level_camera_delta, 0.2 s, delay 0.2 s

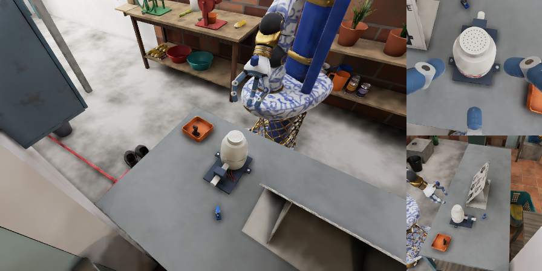R 130 460 547, -31 75 -59, -60 33 73, 68, tips 0 -42 146, 37 21 147, -36 21 147. Camera 716, -4 76 65, 100 5 0

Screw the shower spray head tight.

R501500505498499501500t500500500i500499500m500500500
